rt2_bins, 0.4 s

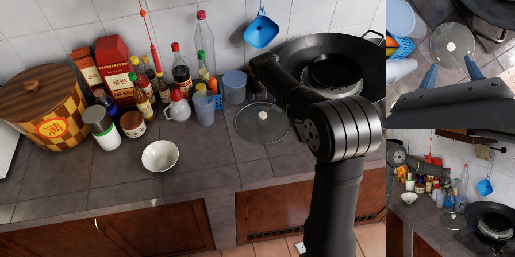R 617 -5 1043, 31 -15 -94, -40 -92 1, 66. Camera -93 244 1821, 63 3 -78, -12 -98 -13

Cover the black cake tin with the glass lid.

0 144 119 65 130 127 128 102
